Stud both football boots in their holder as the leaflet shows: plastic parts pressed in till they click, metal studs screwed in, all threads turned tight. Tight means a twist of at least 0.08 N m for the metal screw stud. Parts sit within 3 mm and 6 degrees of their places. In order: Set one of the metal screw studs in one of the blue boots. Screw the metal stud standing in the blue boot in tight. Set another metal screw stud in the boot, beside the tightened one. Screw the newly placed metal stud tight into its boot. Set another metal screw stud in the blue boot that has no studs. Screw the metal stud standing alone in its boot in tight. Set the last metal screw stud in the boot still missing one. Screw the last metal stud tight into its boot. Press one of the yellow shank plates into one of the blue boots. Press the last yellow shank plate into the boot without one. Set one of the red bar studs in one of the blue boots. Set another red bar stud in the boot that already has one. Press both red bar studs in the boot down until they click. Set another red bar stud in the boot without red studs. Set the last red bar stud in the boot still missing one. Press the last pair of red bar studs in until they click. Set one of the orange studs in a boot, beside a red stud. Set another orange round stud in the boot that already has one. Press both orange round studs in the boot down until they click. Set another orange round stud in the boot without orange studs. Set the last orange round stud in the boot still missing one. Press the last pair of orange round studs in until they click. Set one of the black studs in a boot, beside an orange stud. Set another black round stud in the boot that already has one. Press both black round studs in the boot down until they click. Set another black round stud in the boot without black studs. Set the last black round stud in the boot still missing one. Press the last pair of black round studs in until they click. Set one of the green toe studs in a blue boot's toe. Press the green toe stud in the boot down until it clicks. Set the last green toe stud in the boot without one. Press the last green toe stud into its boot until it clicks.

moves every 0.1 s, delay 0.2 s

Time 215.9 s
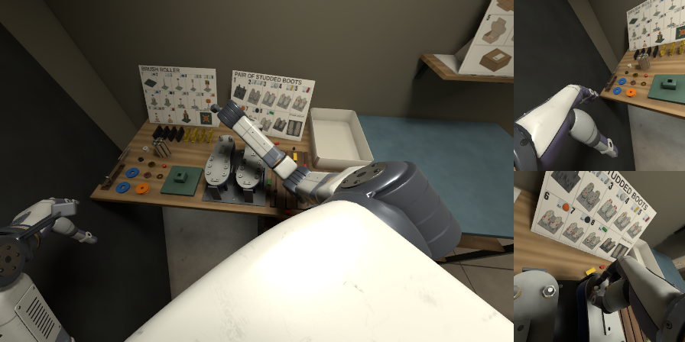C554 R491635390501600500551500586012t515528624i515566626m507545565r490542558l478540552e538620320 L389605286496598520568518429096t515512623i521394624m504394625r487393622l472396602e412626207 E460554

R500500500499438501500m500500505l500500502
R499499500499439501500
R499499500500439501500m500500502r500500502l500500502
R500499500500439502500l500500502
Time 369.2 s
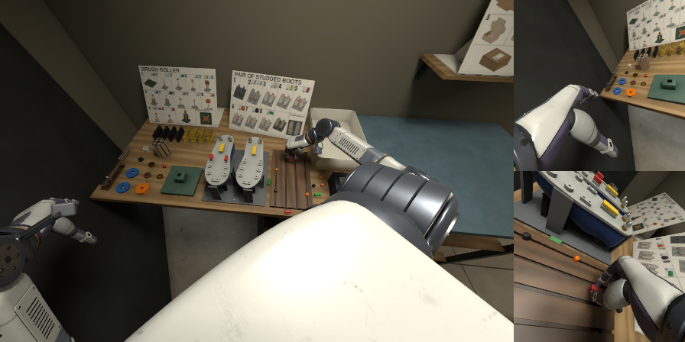C554 R542657376500600501402500520001t515535624i516558625m507545563r490543556l478542551e602597302 L389605286496598520568518429096t515512623i521394624m504394625r487393622l472396602e412626207 E460554

R514502468499471500500
R511503475499476500500
R508504482499481500500
R506504486499484500500
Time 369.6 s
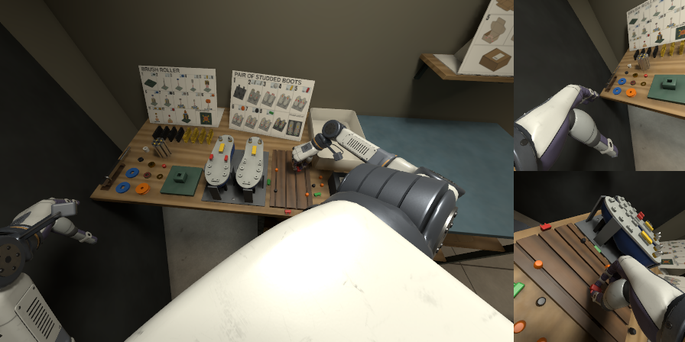C554 R547658364500600501401500484001t515535624i516558625m507545563r490543556l478542551e605595300 L389605286496598520568518429096t515512623i521394624m504394625r487393622l472396602e412626207 E460554

R505505490499487500500
R503507493500490500500
R502510496500494500500
R501511498500497500500
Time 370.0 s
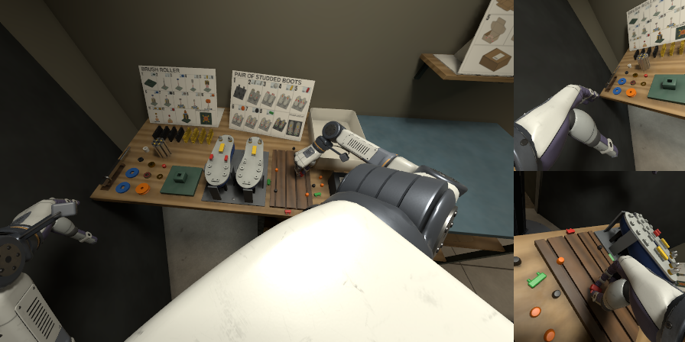C554 R549659358500600500407500464001t515535624i516558625m507545563r490543556l478542551e605594300 L389605286496598520568518429096t515512623i521394624m504394625r487393622l472396602e412626207 E460554

R500508499
hold
R500501500
hold
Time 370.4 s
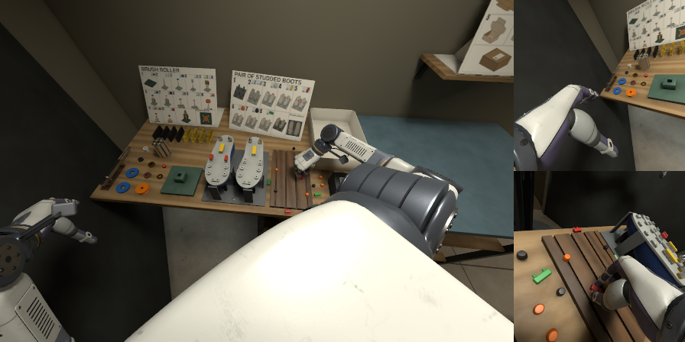C554 R550663358500600500408500460001t515535624i516557625m507545563r490543556l478542551e604595301 L389605286496598520568518429096t515512623i521394624m504394625r487393622l472396602e412626207 E460554

hold
Rt500506498i501493498
Rt499500500i500499500
Rt500498500i500502500
Rt500496500i499504500
Rt500490500i499512500m500500502r500499502l500499501
Rt500486500i499516499m500501504r500496503l501497503
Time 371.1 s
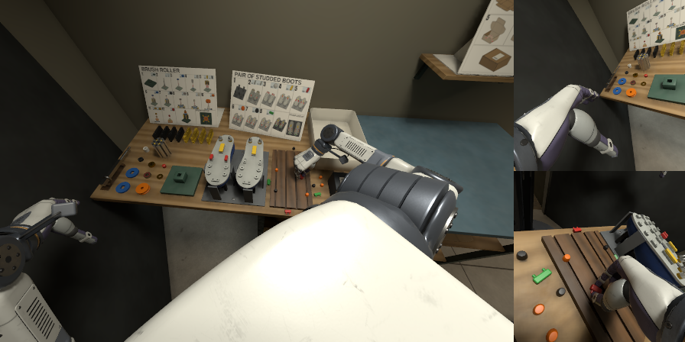C554 R550663358500600500408500460004t515533624i516559625m507545563r490543556l478542551e604595301 L389605286496598520568518429096t515512623i521394624m504394625r487393622l472396602e412626207 E460554

Rt501490500i500516499m500499504r500499505l500499504
Rt501496500i500512499m499498507r500499504l500499503
Ri500501501m499498507r500501505l500501504
Ri500496501r500499505l501499504
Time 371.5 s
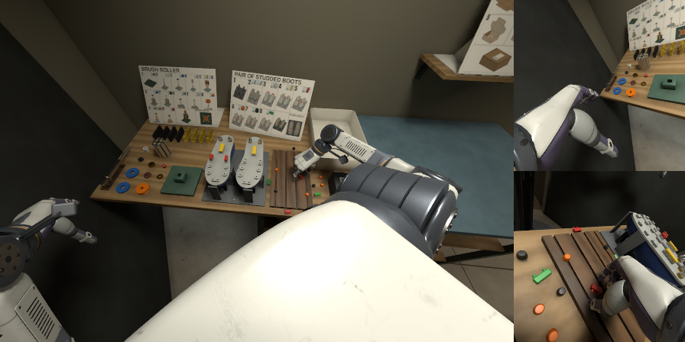C554 R550663358500600500408500460024t515521624i515575624m507545567r490541560l478540554e604595301 L389605286496598520568518429096t515512623i521394624m504394625r487393622l472396602e412626207 E460554

Rt500501501m500500503l501499504
Rt500502500i500499500
Rt500508499i500495499m500501500l501500500
Rt501513497i501489498m500500497r500500497l501500497
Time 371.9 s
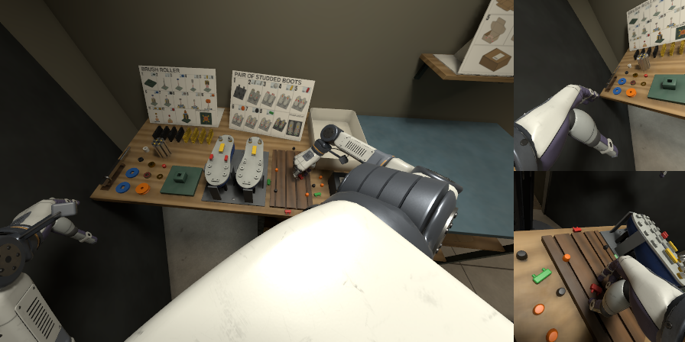C554 R550663358500600500408500460023t515521624i515574625m506543573r490540565l479539559e604595301 L389605286496598520568518429096t515512623i521394624m504394625r487393622l472396602e412626207 E460554

Rt501514497i502487498
Rt500494501i500503501m500500502r500500501l500500501
R500497500t499489502m500500502r500500502l500500502
R500492500500501500500m500500502r500500502
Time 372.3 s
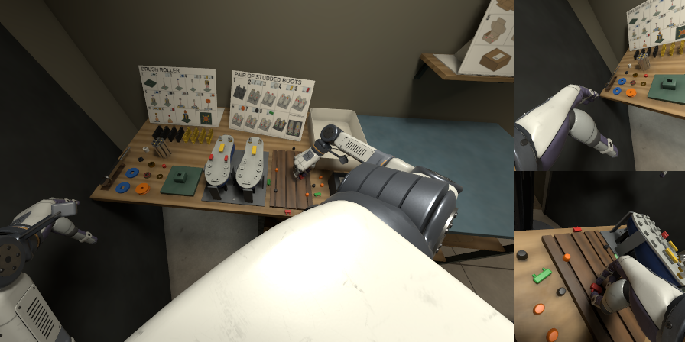C554 R550663358500600500408500460005t516533622i517563624m506543571r490540563l479539557e604595301 L389605286496598520568518429096t515512623i521394624m504394625r487393622l472396602e412626207 E460554

R500491500501504500500i499503500m500500501r500500501l500500501
R500493500502508501500
R500496499503510501500
R500497499503511501500
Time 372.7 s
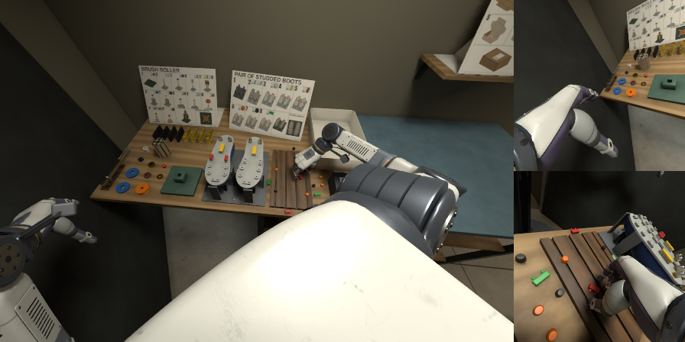C554 R550660358499600501407500464021t515521624i515572625m506543574r490540566l479539559e606594298 L389605286496598520568518429096t515512623i521394624m504394625r487393622l472396602e412626206 E460554

R500497500503512501500
R499497500504513501500
R499497500504514501500
R499497499504514500500e505501480
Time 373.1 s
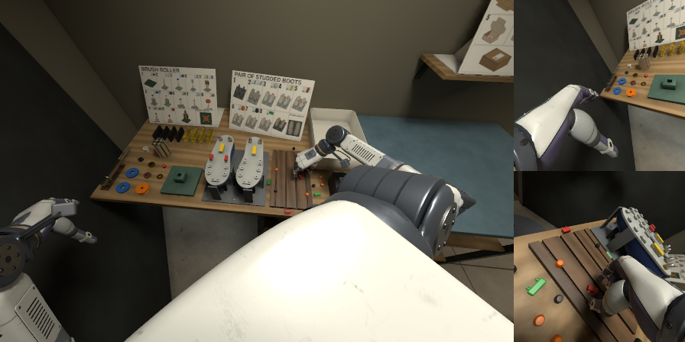C554 R550659358499600505403500478022t515521624i515573625m506543574r490540566l479539559e607595294 L389605286496598520568518429096t515512623i521394624m504394625r487393622l472396602e412626207 E460554

R500497498504515500500
R499497499505515500500
R499498499505516500500
R499497499505516500500
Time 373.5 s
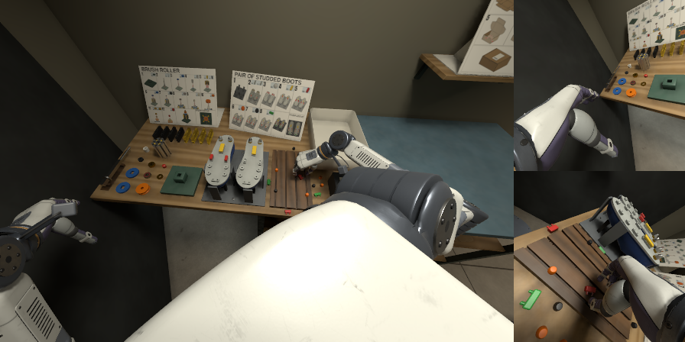C554 R549658358500599511400500497022t515521624i515573625m506543574r490540566l479539559e608596286 L389605286496598520568518429096t515512623i521394624m504394625r487393622l472396602e412626206 E460554

R499497499505517500500
R499497499505518499500
R498497499505518499500
R498497499505519498500
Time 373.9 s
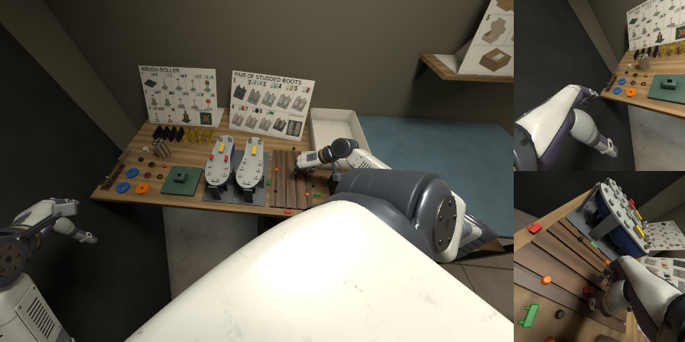C554 R549657358503598517402500520022t515521624i515573625m506543574r490540566l479539559e608599277 L389605286496598520568518429096t515512623i521394624m504394625r487393622l472396602e412626206 E460554

R498497499506520498500
R498497500506520497500
R498497500506521497500
R498498500505522497500
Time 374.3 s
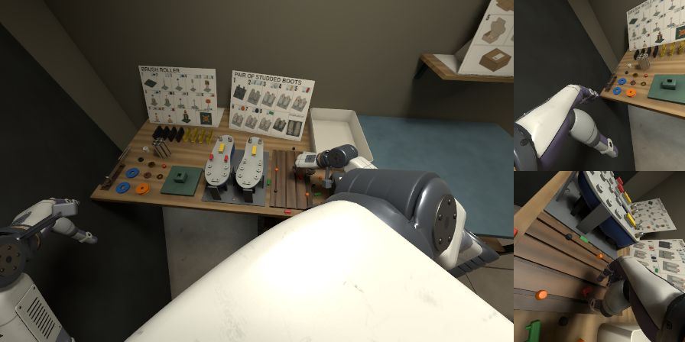C554 R549656357511597522410500545022t515521624i515573625m506543574r490540566l479539559e606602269 L389605286496598520568518429096t515512623i521394624m504394625r487393622l472396602e412626206 E460554

R497498500505523496500
R497498500505523495500
R498498500505523494500
R498499500504523494500
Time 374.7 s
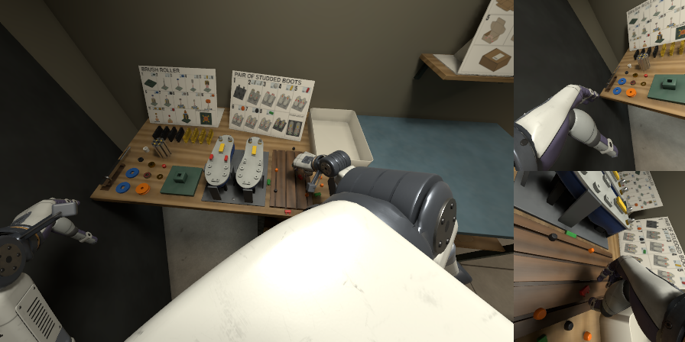C554 R548655358524594523430500572022t515521624i515573625m506543574r490540566l479539559e593615259 L389605286496598520568518429096t515512623i521394624m504394625r487393622l472396602e412626206 E460554

R498499500504522494500
R498501501503520495500
R499501501502514496500e476513500
hold
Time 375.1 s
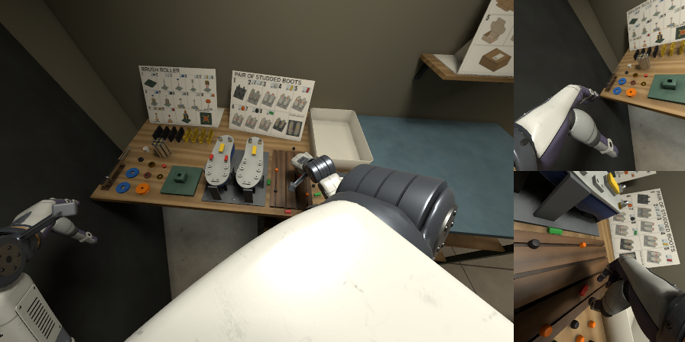C554 R548654357536591520452500588022t515521624i515573625m506543574r490540566l479539559e580623255 L389605286496598520568518429096t515512623i521394624m504394625r487393622l472396602e412626206 E460554

hold
hold
R499502499503501494500e504498500
R498504498506501487500e505497500
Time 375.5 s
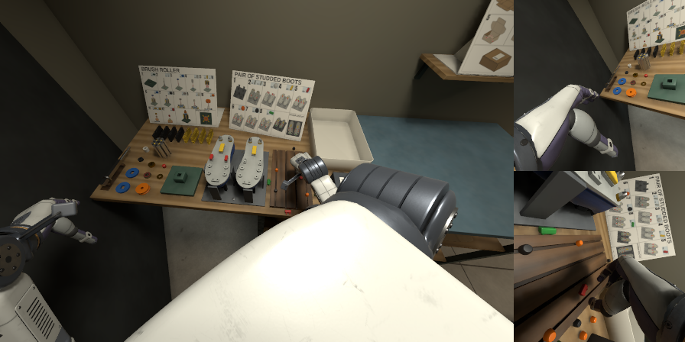C554 R548654357540590517460500591022t515521624i515573625m506543574r490540566l479539559e574627255 L389605286496598520568518429096t515512623i521394624m504394625r487393622l472396602e412626206 E460554

R497505497508501483500e503498500
R497505498508501482500e504499503
R498507498508502482500e499501503
R498509499507501483500
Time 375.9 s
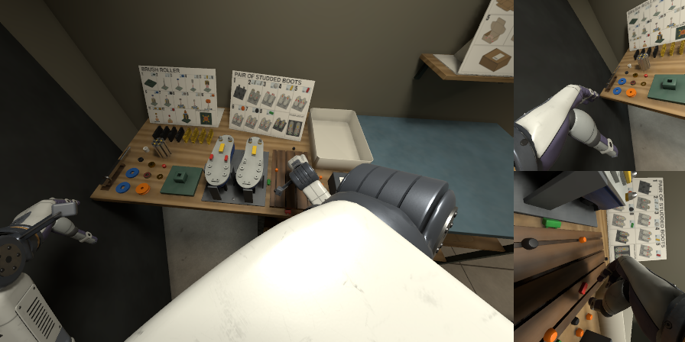C554 R548655357554581523461500592022t515521624i515573625m506543574r490540566l479539559e576626255 L389605286496598520568518429096t515512623i521394624m504394625r487393622l472396602e412626206 E460554

R498513499506501487500
R498517499504500492500
R499517499502500496500e499501500
R501514500e505499505
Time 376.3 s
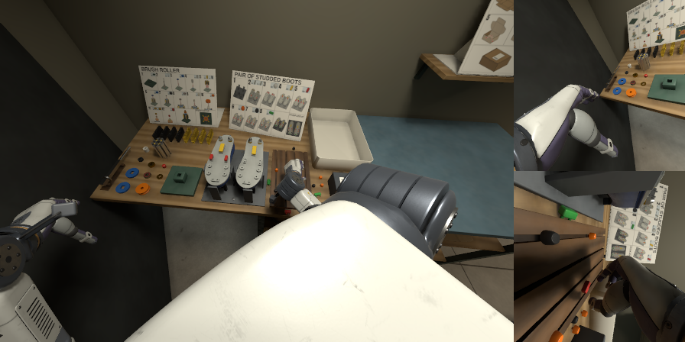C554 R548659357570566528463500593022t515521624i515573625m506543574r490540566l479539559e574627255 L389605286496598520568518429096t515512623i521394624m504394625r487393622l472396602e412626206 E460554

R501508501e505498505
hold
hold
hold
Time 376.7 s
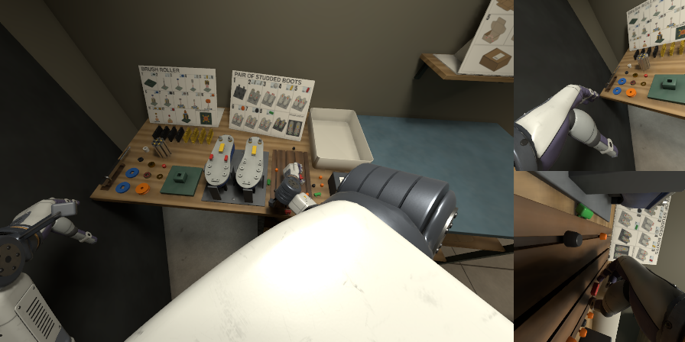C554 R548663357571564529462500593022t515521624i515573625m506543574r490540566l479539559e574627256 L389605286496598520568518429096t515512623i521394624m504394625r487393622l472396602e412626206 E460554

hold
Rt500505500i500496500
hold
Rt500505500i500496500
Rt500504500i500496500
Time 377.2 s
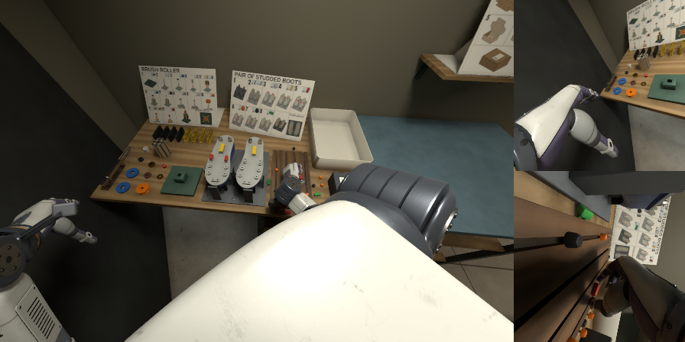C554 R548663357571564529462500593019t515524624i515571625m506543574r490540566l479539559e574627256 L389605286496598520568518429096t515512623i521394624m504394625r487393622l472396602e412626206 E460554

Rt500503500i500496500
Rt500503500i500496500
Rt500499500i499500500
Rt500505499i500495499m500500499
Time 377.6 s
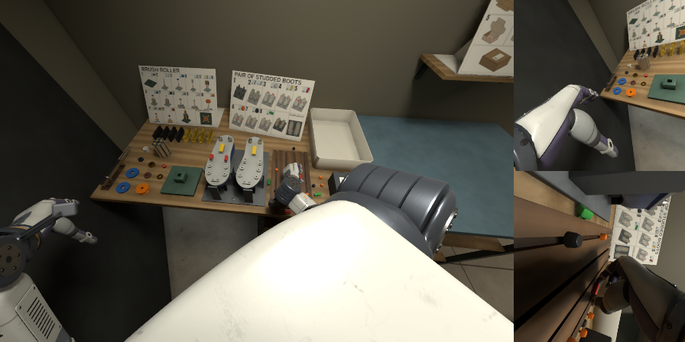C554 R548663357571564529462500593012t515528624i515567625m506543574r490540566l479539559e574627256 L389605286496598520568518429096t515512623i521394624m504394625r487393622l472396602e412626206 E460554

Rt501510497i502490497m500500497r500500497l500500498
Rt501514496i502486496l501500497
Rm500500497r500500497
Rm500500497r500500497l501501497
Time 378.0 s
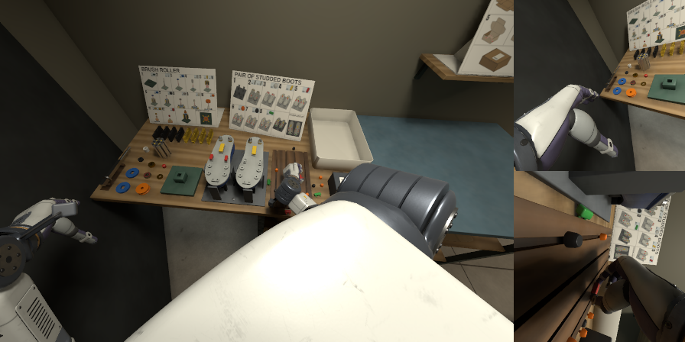C554 R548663357571564529462500593010t515529624i516565625m506543572r490540564l479539558e574627256 L389605286496598520568518429096t515512623i521394624m504394625r487393622l472396602e412626206 E460554

Rm500500497r500500497
Rm500500497r500500497l500500498
Rm500500497r500500497l500500498
R500499500
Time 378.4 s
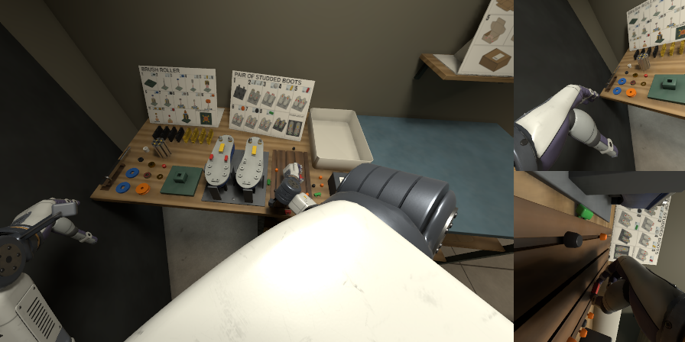C554 R548663357571564529462500593010t515529624i515565625m506543568r490540560l479540555e574627256 L389605286496598520568518429096t515512623i521394624m504394625r487393622l472396602e412626206 E460554

R500494500m500500497r500501498l500501498
R498488500499501501500
R494483500498502505500
R488480501496503511500m500501498r499501499l500501499
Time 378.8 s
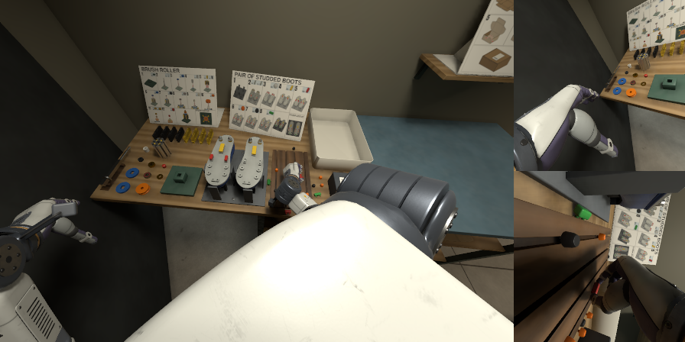C554 R547661357571564529463500593010t515529624i515565625m506543565r490541558l479540552e574627256 L389605286496598520568518429096t515512623i521394624m504394625r487393622l472396602e412626206 E460554

R480476503493506518500
R471471504491508524500e483510526
R463466504491509529500m500501500r500501499l500501499e480511534
R457464504491510532500e472511535
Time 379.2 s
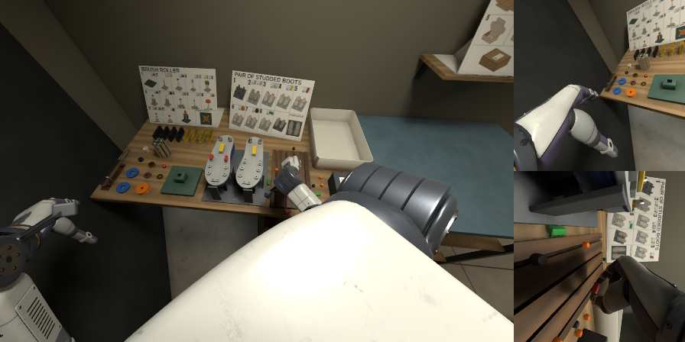C554 R541654357560577521468500595010t515529624i515565625m506544563r490541557l478541551e571629259 L389605286496598520568518429096t515512623i521394624m504394625r487393622l472396602e412626207 E460554

R453464504491511535500e468510535
R452467504492511536500e473506533
R453469504493511537500e484502529
R454473503495511537500e485502519
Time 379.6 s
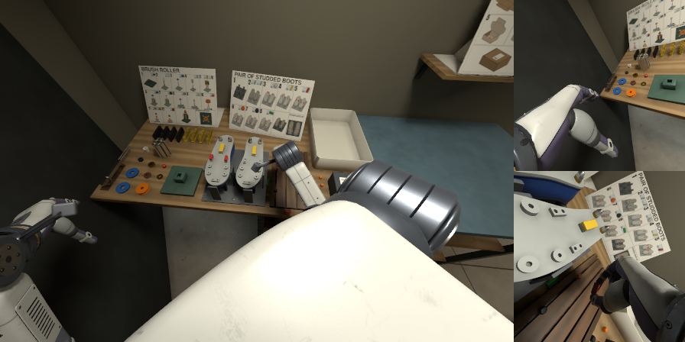C554 R523641358523597505481499598011t515530624i515565625m506545563r490542556l478542551e562633272 L389605286496598520568518429096t515512623i521394624m504394625r487393622l472396602e412626206 E460554

R454477503496511537500e490501508
R455481502498511537500e497501499
R458488501500511537500e507499488
R463496500501511535500e512500479
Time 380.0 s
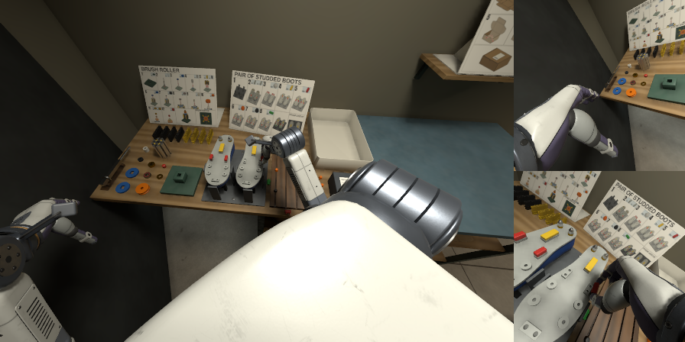C554 R503631359473596499497500600011t515530624i515565625m506545563r490542556l478542551e555634280 L389605286496598520568518429096t515512623i521394624m504394625r487393622l472396602e412626206 E460554

R472506500501509529500e515499476
R482513499501506520500e515497478
R493512500501503510500e511497484
R498506500501501504500e505499492
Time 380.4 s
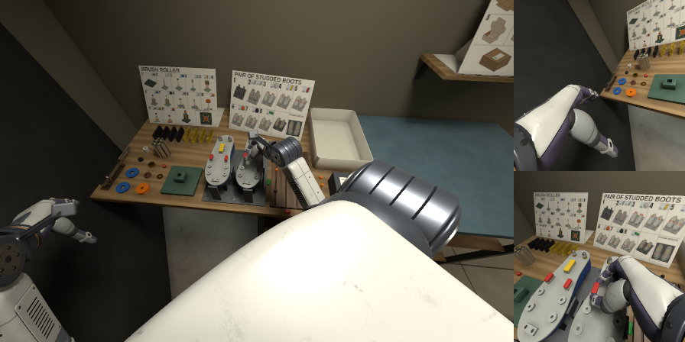C554 R487630360434575507511500599011t515530624i515565625m506545563r490542556l478542551e560633273 L389605286496598520568518429096t515512623i521394624m504394625r487393622l472396602e412626207 E460554

hold
hold
hold
R501502500
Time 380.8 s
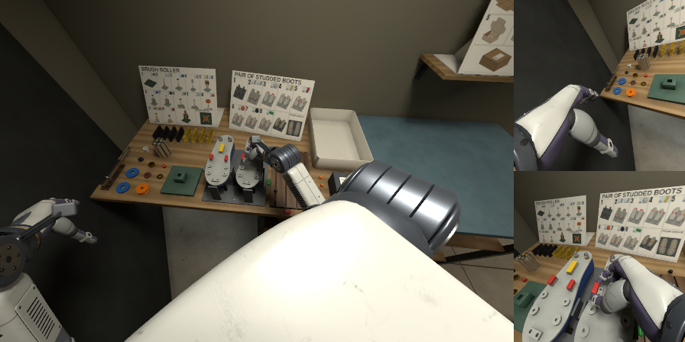C554 R487631360432573508512500599011t515530624i515565625m506545563r490542556l478542551e561633271 L389605286496598520568518429096t515512623i521394624m504394625r487393622l472396602e412626206 E460554

R502503500501501499500
R503504501501501498500e505498500
R504504501501501497500e507498502
R504505502501501498500e507498502
R502506501e503499499
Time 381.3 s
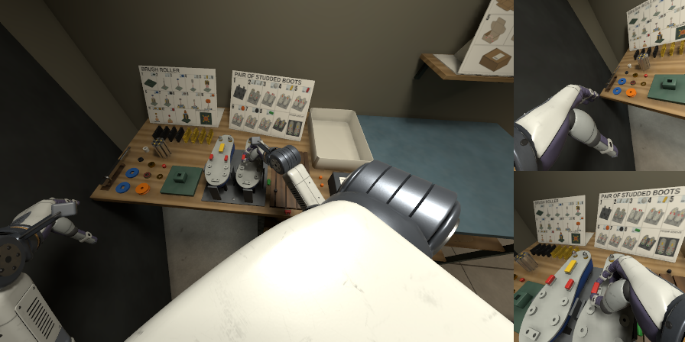C554 R487632360433573509512499599011t515530624i515565625m506545563r490542556l478542551e562633270 L389605286496598520568518429096t515512623i521394624m504394625r487393622l472396602e412626207 E460554

R500505501
R499503500
hold
R500501501
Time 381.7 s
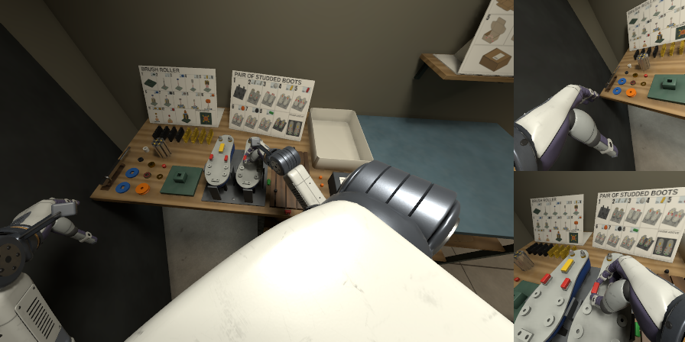C554 R488634361434574510513498599011t515530624i515565625m506545563r490542556l478542551e564632270 L389605286496598520568518429096t515512623i521394624m504394625r487393622l472396602e412626207 E460554

R501501501
R502500500
R501500499
R500500498
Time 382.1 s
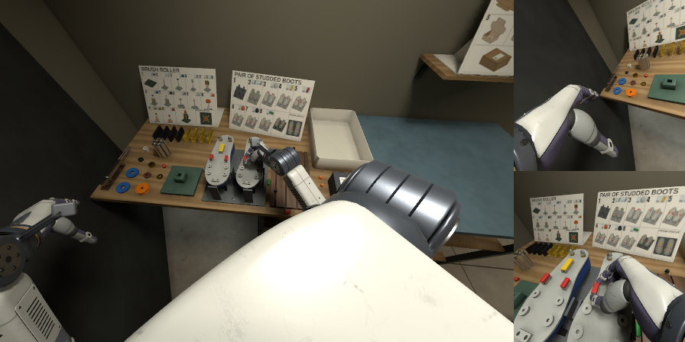C554 R488635361434574510513498599011t515529624i515565625m506545563r490542556l478542551e564632270 L389605286496598520568518429096t515512623i521394624m504394625r487393622l472396602e412626207 E460554

hold
R499501500t499513497r500501500
R499502500
R500502500
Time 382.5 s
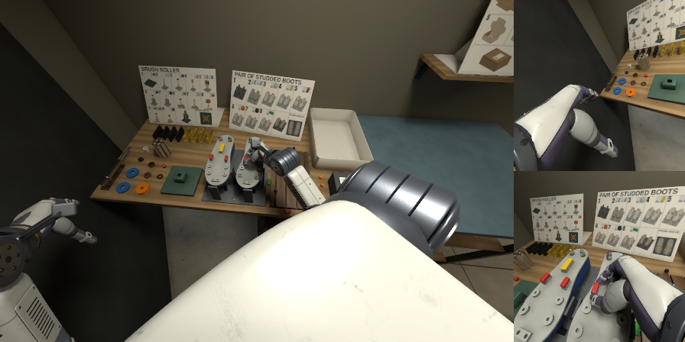C554 R489635361434574510513498599011t515530624i515565625m506545563r490542556l478542551e564632270 L389605286496598520568518429096t515512623i521394624m504394625r487393622l472396602e412626206 E460554

hold
hold
Rt501511497i502488497
Rt501505499i501494499
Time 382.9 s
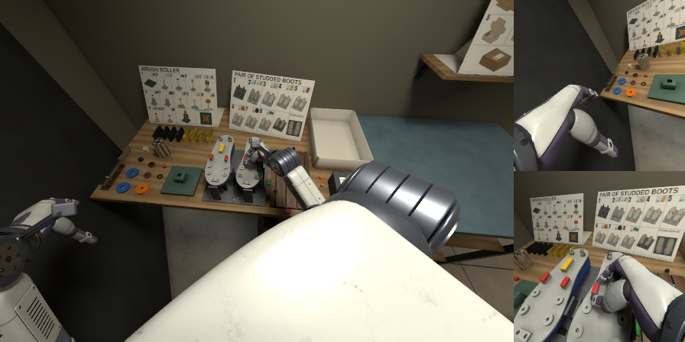C554 R488635361434574510513498599011t514530624i515566625m506545563r490543556l478542551e564632270 L389605286496598520568518429096t515512623i521394624m504394625r487393622l472396602e412626207 E460554

Rt500499500i500501500
Rt500497500i500502500
Rt499495500i500504500
Rt500493500i500506500m500499504r500498502l500499501
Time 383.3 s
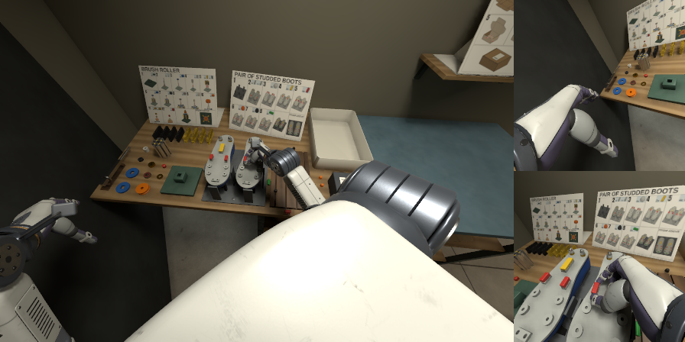C554 R489635361434574510513498599012t515529624i515567625m506545563r490543556l478542551e564632270 L389605286496598520568518429096t515512623i521394624m504394625r487393622l472396602e412626207 E460554

Ri500504500m500498507r500499504l501498505
Rt501497500m500498508l500498504
Rm500500506r500499506l501498504
Rm500500504l501499504
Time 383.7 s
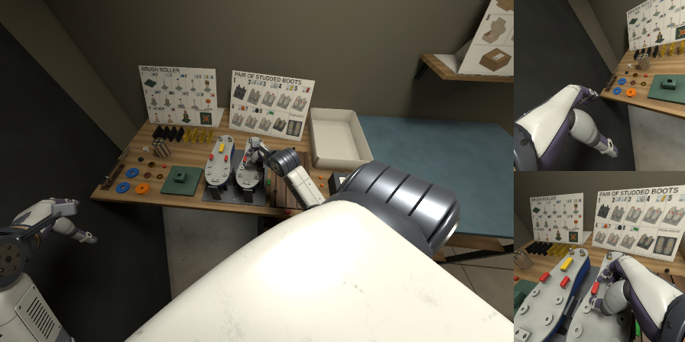C554 R489635361434574510513498599021t514522624i515572625m506544567r490541558l478541552e564632269 L389605286496598520568518429096t515512623i521394624m504394625r487393622l472396602e412626207 E460554

Rr500499505l501500504
R500495500m500500502r500500502
R500490500r500500502
R502485498500497498500l500500501
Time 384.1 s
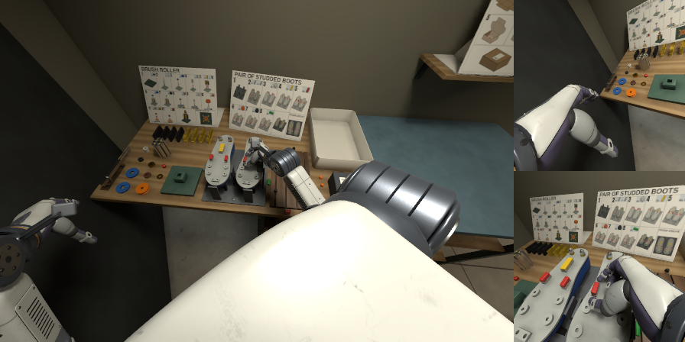C554 R489635361434574510513498599021t515522624i515573625m506543573r490540564l479539558e564632269 L389605286496598520568518429096t515512623i521394624m504394625r487393622l472396602e412626207 E460554

R505484495499493496500
R509485492499487494500
R514489488500483492500
R519494483501478490500
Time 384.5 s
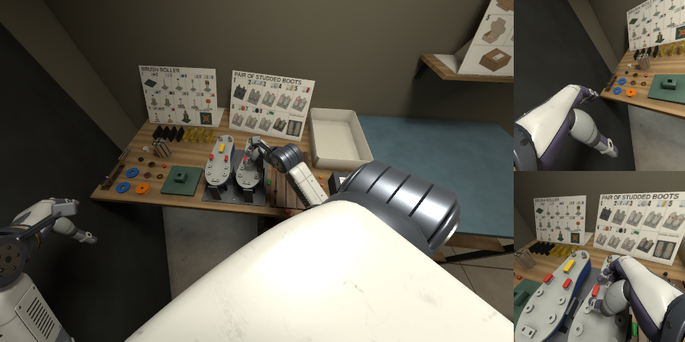C554 R489631360435576508509498600021t515522624i515573625m507543574r490540566l479539560e566631273 L389605286496598520568518429096t515512623i521394624m504394625r487393622l472396602e412626207 E460554

R523499478501473489500
R526504474502469487500
R529508470504467487500
R530513468506466487500
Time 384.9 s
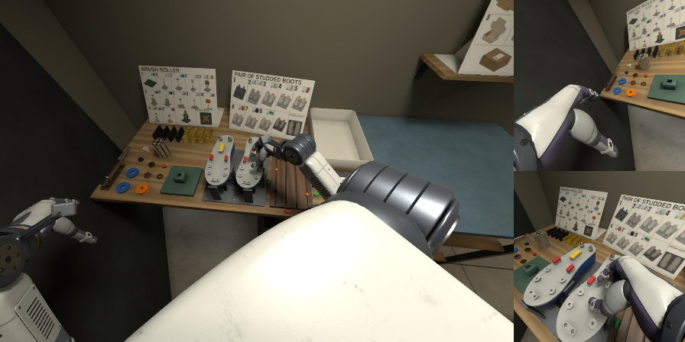C554 R496628353446584491481498598021t515522624i515573625m507543574r490540566l479539560e583623280 L389605286496598520568518429096t515512623i521394624m504394625r487393622l472396602e412626206 E460554

R531516467507466487500
R531520466509466488500
R531522466510466489500
R530525466511466491500
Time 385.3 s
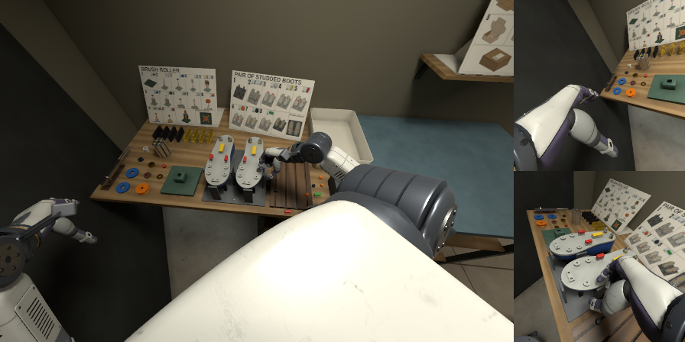C554 R509633340469593478440499580021t515522624i515573625m507543574r490540566l479539560e602606281 L389605286496598520568518429096t515512623i521394624m504394625r487393622l472396602e412626206 E460554

R530527467512465492500e520471483
R529531468513466494500e513479478
R527534470514467495500e504494470
R521534476512472496500e496507469
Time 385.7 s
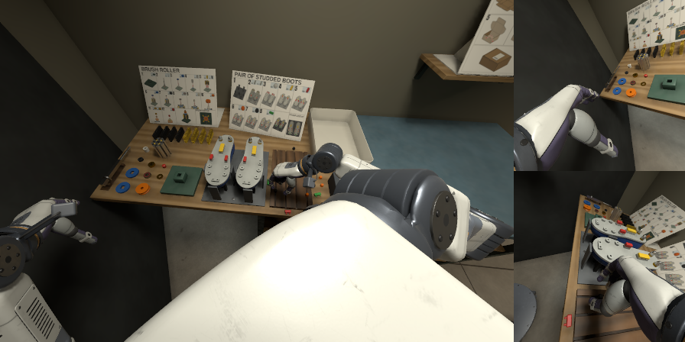C554 R521643327492598484410500544021t515521624i515573625m507543574r490540566l479539560e612593275 L389605286496598520568518429096t515512623i521394624m504394625r487393622l472396602e412626206 E460554

R514530485509479498500e494510478
R507520493505488499500
hold
R500502500500499500500
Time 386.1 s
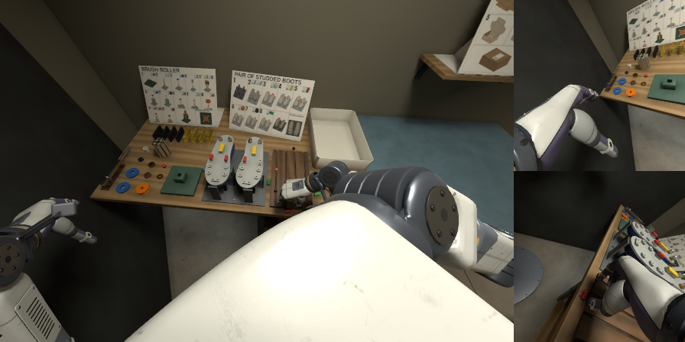C554 R530655318500600498400501509021t515521624i515573625m507543574r490540566l479539560e612593265 L389605286496598520568518429096t515512623i521394624m504394625r487393622l472396602e412626207 E460554

hold
hold
R500506500504497500500
R499513500508495500500
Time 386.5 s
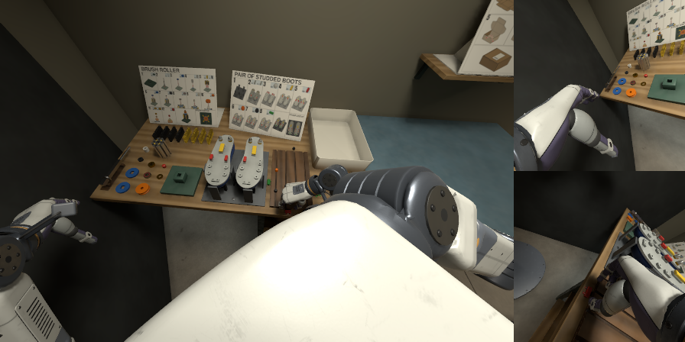C554 R531658317500600500400500504021t515522624i515573625m507543574r490540566l479539560e612593264 L389605286496598520568518429096t515512623i521394624m504394625r487393622l472396602e412626206 E460554

R499518500507495500500
R500518500504498500500
R501516500
R500513500
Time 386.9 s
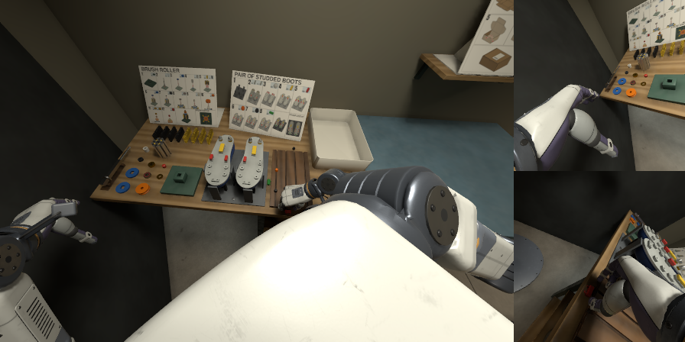C554 R530662317500600507400500499021t515522624i515573625m507543574r490540566l479539560e611594263 L389605286496598520568518429096t515512623i521394624m504394625r487393622l472396602e412626207 E460554

hold
R499503500
hold
hold
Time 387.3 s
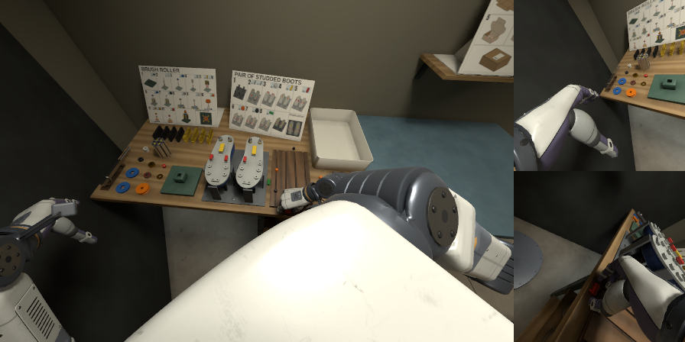C554 R530667318500600508400500499021t515522624i515572625m507543574r490540566l479539560e610596263 L389605286496598520568518429096t515512623i521394624m504394625r487393622l472396602e412626207 E460554

hold
Rt500505500i500496500
hold
Ri500495500
R501501500t500504500i500495500
Ri500495500
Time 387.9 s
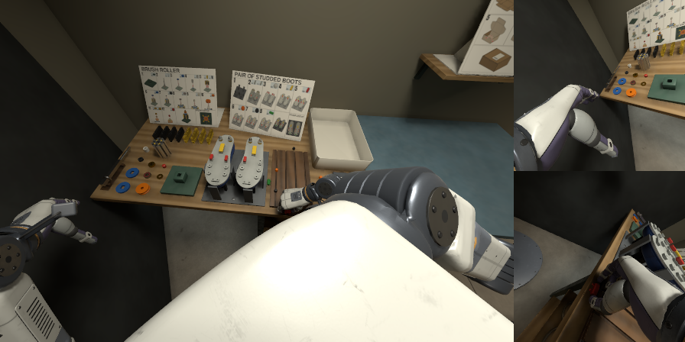C554 R530667318500600508400500499016t515526624i515570625m507543574r490540566l479539560e610596263 L389605286496598520568518429096t515512623i521394624m504394625r487393622l472396602e412626207 E460554

Rt500504500i500494500
Rt500504500i501494500
Rt500501500i501497499
Rt500505499i501492498m500500499r500500499l500500499
Rt501511497i502487496m500500497r500500497l500500497
